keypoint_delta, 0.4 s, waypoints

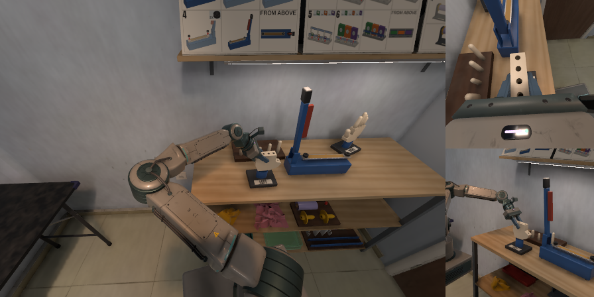R 198 547 562, 72 69 7, 10 0 -100, 30. Base. Camera 705, 0 66 75, 100 0 0

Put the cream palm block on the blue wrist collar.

R500508501498501516501501480 B500500500
